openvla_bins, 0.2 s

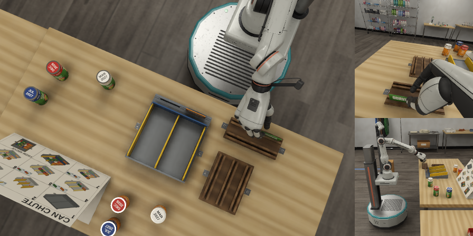R 320 43 1151, 39 41 82, -55 82 -15, 2, tips 22 50 177, 23 84 178, 9 62 106, -14 57 94, -31 55 84. Base. Camera 1220, 1 -16 -99

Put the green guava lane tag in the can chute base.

128 128 128 128 128 128 4 128 128 128 128 128 128 128 128 128 128 128 128 128 128 128 128 128 128
